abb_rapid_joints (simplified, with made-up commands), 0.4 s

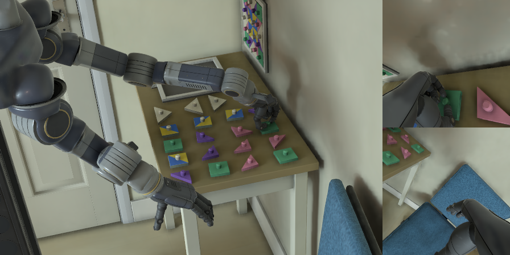R joints -36 36 91 133 -4 -112 -64, 342 -319 92, 0 0 -100, 100 0 0, 96, tips 15 -12 123, 21 106 124, 4 106 125, -13 107 122, -28 104 102. L joints 3 61 -59 43 12 -73 73, 694 120 8, 3 2 -100, -83 -55 -4, 8, tips 17 -31 106, 18 -63 108, 6 -43 74, -10 -40 66, -21 -39 60. Torso joints 528. Base. Camera 227 -1346 1001, 13 83 -54, 97 -21 -9
T_ROB_R: MoveAbsJ [-36.2,36.1,91.2,132.7,-4.3,-111.7,-64.2], v10, fine, tool0;
T_ROB_R: g_MoveTo 96.0;
T_ROB_R: Set_thumb [14.9,-12.0,123.1];
T_ROB_R: Set_index [21.1,105.6,124.2];
T_ROB_R: Set_middle [4.0,106.3,125.3];
T_ROB_R: Set_ring [-12.5,106.7,121.6];
T_ROB_R: Set_little [-28.1,104.4,102.2];
T_ROB_L: MoveAbsJ [3.0,61.1,-59.2,42.7,11.6,-72.5,73.0], v10, fine, tool0;
T_ROB_L: g_MoveTo 7.8;
T_ROB_L: Set_thumb [17.3,-30.6,106.4];
T_ROB_L: Set_index [17.6,-63.4,108.1];
T_ROB_L: Set_middle [6.3,-43.4,74.1];
T_ROB_L: Set_ring [-9.8,-40.5,66.2];
T_ROB_L: Set_little [-21.4,-39.2,60.0];
Set_torso [528.2];
Set_base [0.0,0.0,0.0];

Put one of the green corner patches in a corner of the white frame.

T_ROB_L: MoveAbsJ [2.8,60.9,-59.2,42.2,11.4,-72.0,73.2], v10, fine, tool0;
T_ROB_L: g_MoveTo 2.7;
T_ROB_L: Set_thumb [17.3,-33.1,106.3];
T_ROB_L: Set_index [17.7,-58.5,108.1];
T_ROB_L: Set_middle [6.2,-43.5,73.6];
T_ROB_L: Set_ring [-9.9,-40.8,65.7];
T_ROB_L: Set_little [-21.0,-39.2,60.2];
